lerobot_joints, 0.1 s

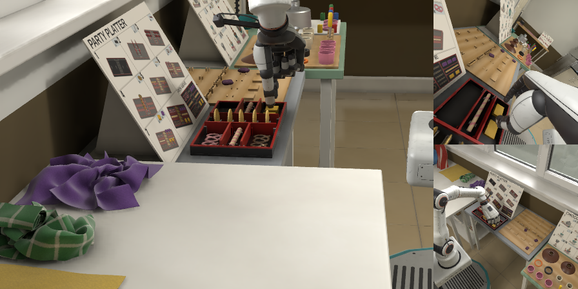R joints -20 8 117 -62 85 98, 505 18 783, -3 -1 -100, 8 -100 1, 24, tips 21 36 177, 20 99 178, 9 63 94, -14 59 84, -31 58 76. Torso joints 316. Base. Camera 168 1582 1266, 27 -89 -35, -96 -28 -4
{"j1.pos": -19.8, "j2.pos": 8.3, "j3.pos": 117.3, "j4.pos": -62.4, "j5.pos": 85.0, "j6.pos": 97.7, "grip.pos": 18, "thumb_x.pos": 21.0, "thumb_y.pos": 35.5, "thumb_z.pos": 177.3, "index_x.pos": 20.4, "index_y.pos": 99.1, "index_z.pos": 178.3, "middle_x.pos": 9.4, "middle_y.pos": 63.0, "middle_z.pos": 94.2, "ring_x.pos": -14.5, "ring_y.pos": 59.2, "ring_z.pos": 84.1, "little_x.pos": -30.6, "little_y.pos": 58.0, "little_z.pos": 76.4, "t1.pos": 316.5, "forward.pos": 0.0, "left.pos": 0.0, "turn_left.pos": 0.0}

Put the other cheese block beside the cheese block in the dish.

{"j1.pos": -19.8, "j2.pos": 6.7, "j3.pos": 116.1, "j4.pos": -63.0, "j5.pos": 87.9, "j6.pos": 94.8, "grip.pos": 17, "thumb_x.pos": 21.0, "thumb_y.pos": 36.5, "thumb_z.pos": 177.3, "index_x.pos": 20.9, "index_y.pos": 97.9, "index_z.pos": 178.3, "middle_x.pos": 9.4, "middle_y.pos": 62.5, "middle_z.pos": 99.2, "ring_x.pos": -14.5, "ring_y.pos": 57.7, "ring_z.pos": 87.1, "little_x.pos": -30.6, "little_y.pos": 57.0, "little_z.pos": 78.4, "t1.pos": 316.5, "forward.pos": -0.1, "left.pos": 0.0, "turn_left.pos": 0.0}
